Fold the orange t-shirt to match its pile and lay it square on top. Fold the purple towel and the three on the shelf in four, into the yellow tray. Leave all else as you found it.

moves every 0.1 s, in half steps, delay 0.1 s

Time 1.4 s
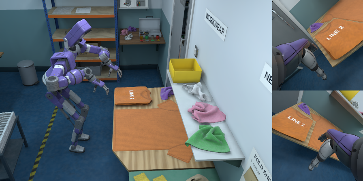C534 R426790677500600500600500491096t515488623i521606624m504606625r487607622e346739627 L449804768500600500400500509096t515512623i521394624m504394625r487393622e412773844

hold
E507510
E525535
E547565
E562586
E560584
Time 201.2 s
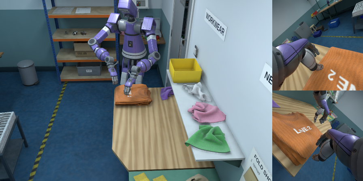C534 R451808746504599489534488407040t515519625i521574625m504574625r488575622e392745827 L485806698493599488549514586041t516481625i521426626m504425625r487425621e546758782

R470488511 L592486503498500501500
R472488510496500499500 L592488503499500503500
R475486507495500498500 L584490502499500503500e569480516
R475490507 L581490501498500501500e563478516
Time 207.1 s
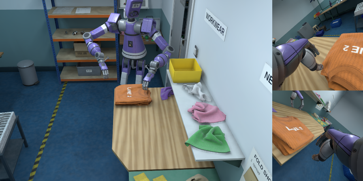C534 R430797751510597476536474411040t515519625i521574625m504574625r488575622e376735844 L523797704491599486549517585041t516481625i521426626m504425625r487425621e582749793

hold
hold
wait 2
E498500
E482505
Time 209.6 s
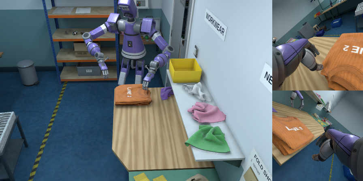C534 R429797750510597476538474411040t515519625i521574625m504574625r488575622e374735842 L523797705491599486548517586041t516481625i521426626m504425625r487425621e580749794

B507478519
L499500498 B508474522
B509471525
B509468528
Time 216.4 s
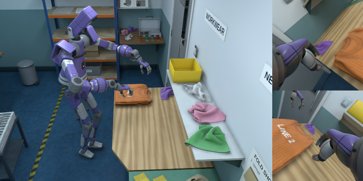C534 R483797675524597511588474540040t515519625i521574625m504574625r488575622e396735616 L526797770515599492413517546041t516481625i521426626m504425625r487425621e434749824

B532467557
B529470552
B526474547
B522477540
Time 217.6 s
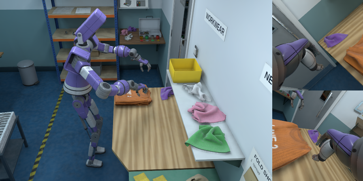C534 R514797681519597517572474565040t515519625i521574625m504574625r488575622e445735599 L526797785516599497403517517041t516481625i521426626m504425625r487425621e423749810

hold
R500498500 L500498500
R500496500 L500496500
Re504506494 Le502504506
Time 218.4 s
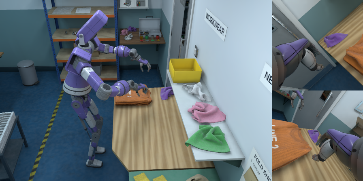C534 R514797681519597517572474565040t515519625i521574625m504574625r488575622e446737598 L526797785516599497403516517041t516481625i521426626m504425625r487425621e423750812

Re512528482 Le506520520
R502496500e512532482 Le506522520
Re512532484 Le506524520
Re512532486 Le506524518
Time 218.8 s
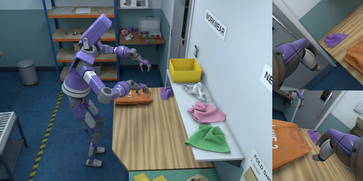C534 R514797681520597517572474565040t515519625i521574625m504574625r488575622e448743594 L526797785516599497403517517041t516481625i521426626m504425625r487425621e424755816

Re512532488 Le508526516
R500500500e512532490 L500500500e508526514
Re510530490 Le508524512
Re510528492 Le506522510
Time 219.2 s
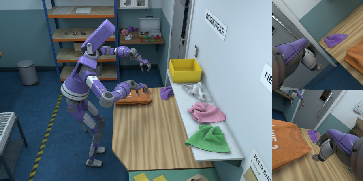C534 R514796681520596517572474565040t515519625i521574625m504574625r488575622e450750591 L526796785517599497403517517041t516481625i521426626m504425625r487425621e425760819

R500500502e508524494 L500500500e506520508
R500504500e506520496 Le506518506
Re504516498 L500502500e504514504
Re504512498 L500502500e504510502
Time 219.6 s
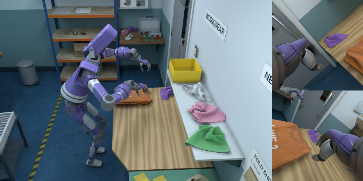C534 R514797681520596517572474565040t515519625i521574625m504574625r488575622e452755590 L526796785517599497403517517041t516481625i521426626m504425625r487425621e427764821

L500504500
hold
hold
hold
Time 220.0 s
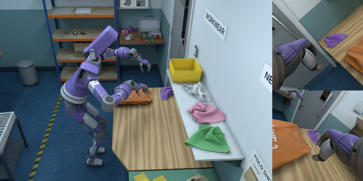C534 R514796681520596517572474565040t515519625i521574625m504574625r488575622e453757590 L526796785517599497403517517041t516481625i521426626m504425625r487425621e427765821

hold
hold
B502500501
B511496509
B526491520
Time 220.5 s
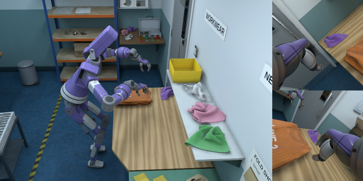C534 R514797681520596517572474565040t515519625i521574625m504574625r488575622e453757590 L526797785517599497403517517041t516481625i521426626m504425625r487425621e427766821

B539487530
B544486532
B538487528
R498500502 B522492516
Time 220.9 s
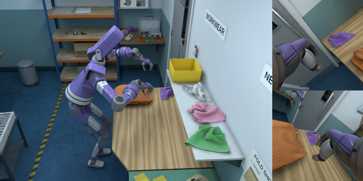C534 R529797686518596519567474570040t515519625i521574625m504574625r488575622e475757590 L534797790517599498402517510041t516481625i521426626m504425625r487425621e432765819

hold
hold
hold
hold
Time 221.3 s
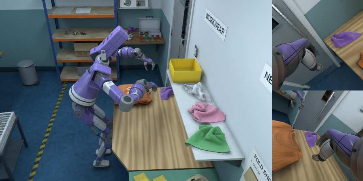C534 R535797688518597519565474572040t515519625i521574625m504574625r488575622e484757591 L536797792517599499402517507041t516481625i521426626m504425625r487425621e434766818

hold
hold
hold
R510504515500506502500
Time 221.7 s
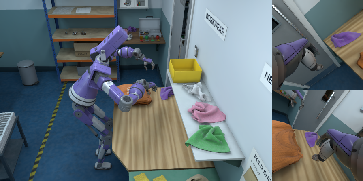C534 R535797688518596519565474572040t515519625i521574625m504574625r488575622e483757591 L536797792517599499402517507041t516481625i521426626m504425625r487425621e434766818

R523508529498510504500
R532514542496514504500
R539516548496518504500
R544522555495522506500
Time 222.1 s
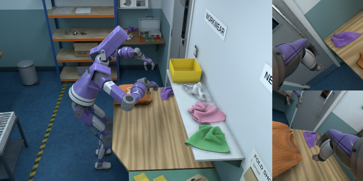C534 R539798693517597517569476568040t515519625i521574625m504574625r488575622e489759597 L536797792517599499402517507041t516481625i521426626m504425625r487425621e434766818

R548528557495526506500
R552536560495528508500
R554540558493528507500
R555544554493524505500e533516588
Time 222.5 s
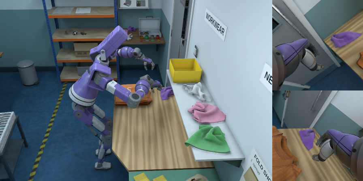C534 R549804704514598511581482555040t515519625i521574625m504574625r488575622e499765613 L536797792517599499402517507041t516481625i521426626m504425625r487425621e434766818

R555548550495520506500e525512581
R554552542498514504500
R550554538498508504500
R543554531498506502500
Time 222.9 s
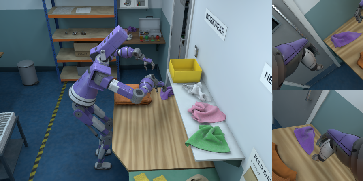C534 R560814715510599506589488543040t515519625i521574625m504574625r488575622e504769631 L536797792517599499402517507041t516481625i521426626m504425625r487425621e434766818

R538550524498506502500
R530546519
R525536515500502500500
R513522507500502500500
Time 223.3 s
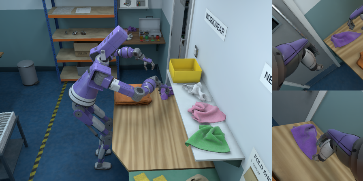C534 R567823720508600503591491540040t515519625i521574625m504574625r488575622e505772642 L536797792517599499402517507041t516481625i521426626m504425625r487425621e434766818

hold
hold
hold
hold
hold
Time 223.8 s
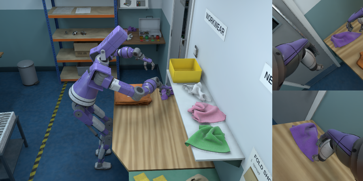C534 R569827721508600503592491539040t515519625i521574625m504574625r488575622e505773645 L536797792517599499402517507041t516481625i521426626m504425625r487425621e434766818

R504500498
R507502495
hold
hold
hold
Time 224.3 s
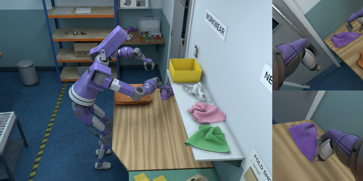C534 R570827720508600503592491539040t515519625i521574625m504574625r488575622e505773645 L536797792517599499402517507041t516481625i521426626m504425625r487425621e434766818

R500510500
R500520500
R500530500
R498534500
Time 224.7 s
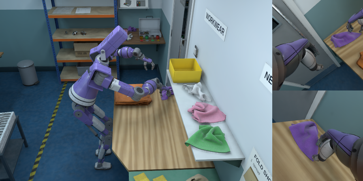C534 R570830720508600503592491539040t515519625i521574625m504574625r488575622e504774645 L536797792517599499402517507041t516481625i521426626m504425625r487425621e434766818

R498532500
R498526498
R498516500e500500502
hold
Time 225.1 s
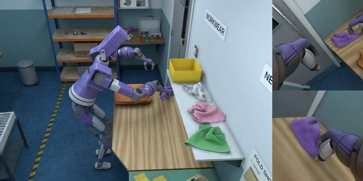C534 R570835720508600504591491539039t515520624i521574625m504574625r488575622e503777646 L536797792517599499402517507041t516481625i521426626m504425625r487425621e434766818

hold
hold
R500506498500500502500t501505500i500496500m500495500r500495500
hold
R502506500500500502500t500505500i500496500m500495500r500495500
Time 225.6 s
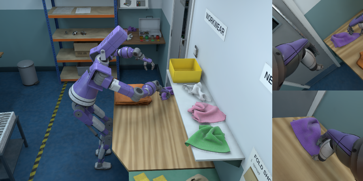C534 R570836720508600504592491539038t515520624i521573625m504573625r488574622e503776646 L536797792517599499402517507041t516481625i521426626m504425625r487425621e434766818

Rt500505500i500496500m500495500r500495500
R500506500498500502500i500496500m500495500r500495500
Rt500505500i500496500m500495500r500495500
R500504500500500502500t500505500i500495500m500495500r500495500
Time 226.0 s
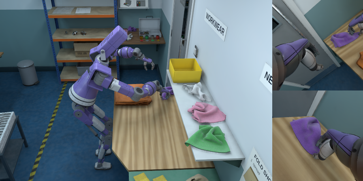C534 R570836720507600503592493539027t515526625i521568625m504567625r488567622e504775647 L536797792517599499402517507041t516481625i521426626m504425625r487425621e434766818

R500504500500500502500t501505500i500495500m500495500r500495500
R500504500500500502500t501505500i500495500m500495500r500495500
Rt501505500i500495500m500495500r500495500
R502504498500500502500t500505500i500495500m500495500r500495500
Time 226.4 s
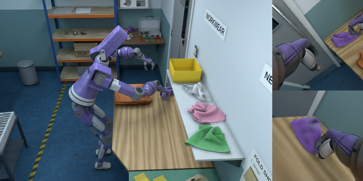C534 R570836720506600503592494539016t515531625i521563625m504561626r488560622e504775647 L536797792517599499402517507041t516481625i521426626m504425625r487425621e434766818

Rt500505500i500495500m500494500r500495500
R500506498498502502500t500506500i500494500m500494500r500494500
R500506498498502504500t500506500i500494500m500494500r500494500
Rt500506499i500493499m500494499r500494500
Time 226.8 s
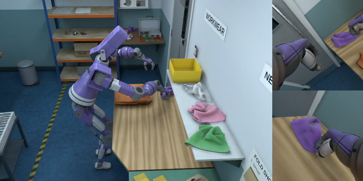C534 R570836720505600502592495539005t515536625i521557626m504555626r488554622e504775648 L536797792517599499402517507041t516481625i521426626m504425625r487425621e434766818

Rt500508499i500492499m500493499r500495499
Rt500504499m500497499
Rt501512497i500493498m500495498
Rt503529488i499484493m501490495
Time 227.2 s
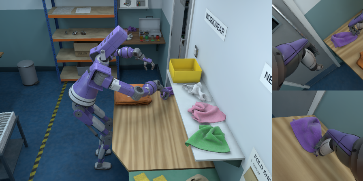C534 R570836721504600502592496539002t515536626i521554626m504553627r488548622e504775648 L536797792517599499402517507041t516481625i521426626m504425625r487425621e434766818

Rt505542478i498476488m501486492
Rt506546474i496474486m501485491
hold
hold
hold
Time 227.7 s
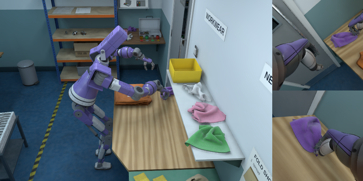C534 R570836720504600502592496539000t516538625i522553626m507552626r488547621e504775648 L536797792517599499402517507041t516481625i521426626m504425625r487425621e434766818

R498494500500500500500 L500498498
R496480498500500498500 L498498498500502498500
R496466498502500496500 L496496496498504496500
R496458496503500494500 L495496493498504498500
R494454497503500494500 L495496493498504498500
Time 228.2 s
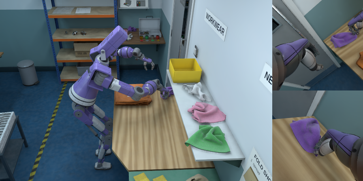C534 R570832720505600502592495539000t516538625i522553626m507552626r488547621e504774646 L536796792518598498402518509041t516481625i521426626m504425625r487425621e433765818

R494454497503500494500 L495496493498506496500
R494448497503498494500 L493496493498506496500
R494442495503500494500e509478477 L493494493498506496500
R492438497503500490500e507476475 L493496491498506496500
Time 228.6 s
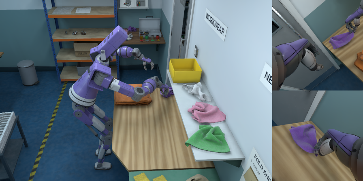C534 R569822719510599504592490539000t516538625i522553626m507552626r488547621e505772641 L535795790520598496403521512041t516481625i521426626m504425625r487425621e431763819

R490436495505500488500 L493496491498506496500
R490432495507498487500 L493494491498506496500
R490428495508498485500 L491494491498508496500
R488426495508498483500 L491492489499508494500
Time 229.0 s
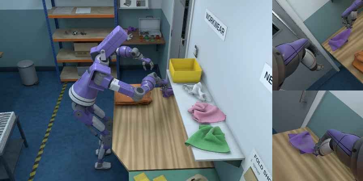C534 R567808719518598508590480539000t516538625i522553626m507553626r488547621e506768636 L533794788523597494404524516041t516481625i521426626m504425625r487425621e429761820

R488422495508498483500e501478472 L491494489499508494500
R491420493508498481500e501478472 L491494489499508494500
R488418495508498481500e501478474 L491494489499508494500
R487418493508498481500e501480476 L491492491499508494500
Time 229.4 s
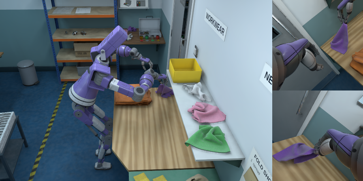C534 R565792718530594514586467538000t516538625i522553626m507553626r488547621e506764630 L532793786527596492406528521041t516481625i521426626m504425625r487425621e426757821

R487416493508498481500e499478476 L491492489496508496500
R487416491510498479500e498480478 L489494489496510496500
R487414491510498479500e498480478 L489492489499510494500
R485414488510496479500e498478480 L489492489499508494500
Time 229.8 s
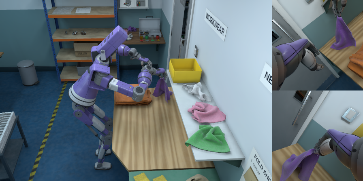C534 R563774716543588520580452537000t516539625i522553626m507553626r488547621e506759625 L530791784530595489409532527041t516481625i521426626m504425625r487425621e424752822

R483410488510496479500e496476477 L491492487497508494500
R483410486510496479500 L491494487497510494500
R484414484510496479500 L489494489497510494500e504436500
R482418484510496481500e496486485 L489494489499508494500e502444498
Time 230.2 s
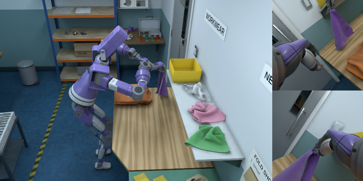C534 R560756714555579528571438535000t516539625i522553626m507553627r488547621e505755620 L528790781534593485413537532041t516481625i521426626m504425625r487425621e423742823

R482420482510498481500e496482477 L489492489499508494500e500456498
R480430480510498481500e495482475 L489494489498508496500e500466496
R478430478508496481500 L491490489499508494500e502472496
R476440475507494487500 L491494489497508494500e498488498
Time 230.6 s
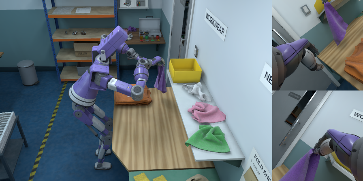C534 R557739710565568534560426531000t516539625i522554626m507553627r488547621e504751615 L526788779537591482416541537041t516481625i521426626m504425625r487425621e423731823

R477446471505496490500 L493494491498508496500
R473450467505496492500 L493494491498506496500
R472454465505494494500m498484491 L493494491498506496500
R470456463505494494500 L493496491498506496500
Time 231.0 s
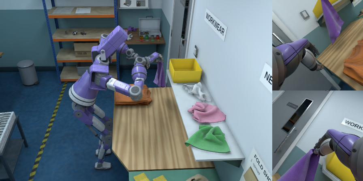C534 R552727705569561539553421530000t516539625i522554627m507553627r488547621e501747609 L525786777539590479420545540041t516481625i521426626m504425625r487425621e422731823

R470460461503496494500 L493496491498508496500
R472466461503496494500 L493496491498506496500
R472470463503496494500 L495494493498506496500
R474476465502496496500 L495496493
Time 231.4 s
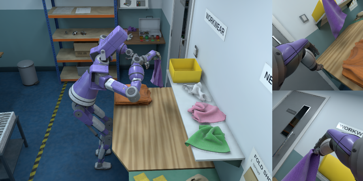C534 R546718697570557543549418529000t515539625i522554627m504553627r488547621e495744600 L523785775541588476423548543041t516481625i521426626m504425625r487425621e420733823

R475478467502498496500 L496496496498504498500
R479480470502498496500 L496498496498504498500
R482484476502498496500 L496498496
R490492485 L496500498500502498500
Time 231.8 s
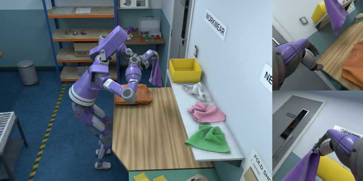C534 R540713690571554545545416529000t515539625i522554627m504553627r488547621e489742594 L522784774542587474426550545041t516481625i521426626m504425625r487425621e419734823

hold
hold
hold
hold
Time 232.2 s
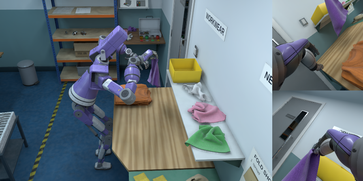C534 R539712688571553546545415529000t515539625i522554627m504553627r488547621e487742592 L522784773543586474427550546041t516481625i521426626m504425625r487425621e418734823

hold
R500498500
hold
hold
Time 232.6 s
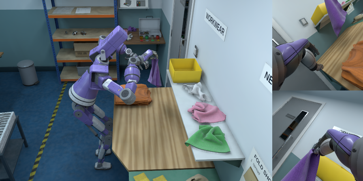C534 R539712688571553546545415529000t515539625i522554627m504553627r488547621e487742592 L522784773543586474427550546041t516481625i521426626m504425625r487425621e418734823

hold
hold
hold
hold
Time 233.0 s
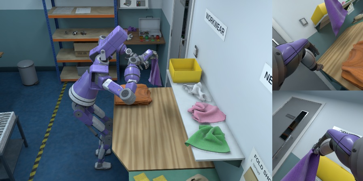C534 R539712688571553546545415529000t515539625i522554627m504553627r488547621e487742592 L522784773543586474427550546041t516481625i521426626m504425625r487425621e418734823

hold
hold
hold
hold
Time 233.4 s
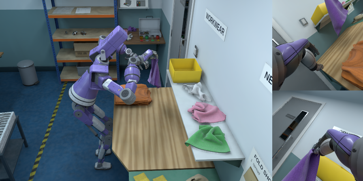C534 R539712688571553546545415529000t515539625i522554627m504553627r488547621e487742592 L522784773543586474427550546041t516481625i521426626m504425625r487425621e418734823

hold
hold
hold
hold
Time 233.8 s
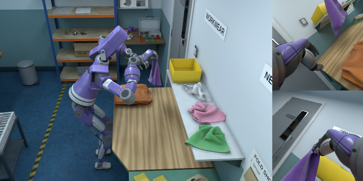C534 R539712688571553546545415529000t515539625i522554627m504553627r488547621e487742592 L522784773543586474427550546041t516481625i521426626m504425625r487425621e418734823

hold
hold
hold
hold
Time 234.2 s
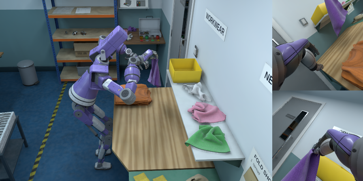C534 R539712688571553546545415529000t515539625i522554627m504553627r488547621e487742592 L522784773543586474427550546041t516481625i521426626m504425625r487425621e418734823

hold
hold
hold
hold
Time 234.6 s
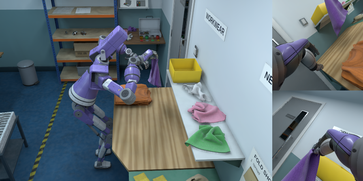C534 R539712688571553546545415529000t515539625i522554627m504553627r488547621e487742592 L522784773543586474427550546041t516481625i521426626m504425625r487425621e418734823

hold
B499498500
B497494499
B495489499
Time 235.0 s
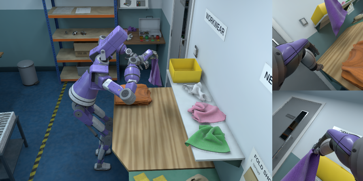C534 R539712688571553546545415529000t515539625i522554627m504553627r488547621e487742591 L522785773543586474427550546041t516481625i521426626m504425625r487425621e418734823

B494485498
B493481498
B491477498
B490474498
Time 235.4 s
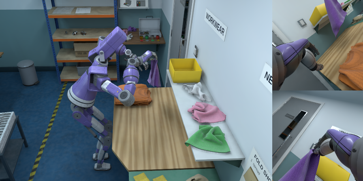C534 R537712682571553546545415528000t515539625i522554627m504553627r488547621e485742585 L520784767543586473427550546041t516481625i521426626m504425625r487425621e417734817

B488471497
B487468496
B487466496
B486464497
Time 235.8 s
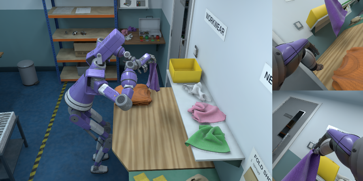C534 R534712668572553545545415528000t515539625i522554627m504553627r488547621e480742572 L518784753542586473427550547041t516481625i521426626m504425625r487425621e414734804

B485462497
B485461496
B484460496
B484460496
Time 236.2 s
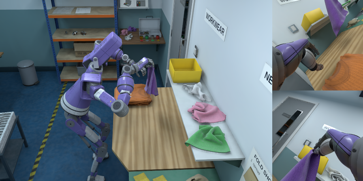C534 R529712651572553544545415528000t515539625i522554627m504553627r488547621e475742555 L514784736542586473428550548041t516481625i521426626m504425625r487425621e411734788

B484461496
B484460496
B485461496
B486463496
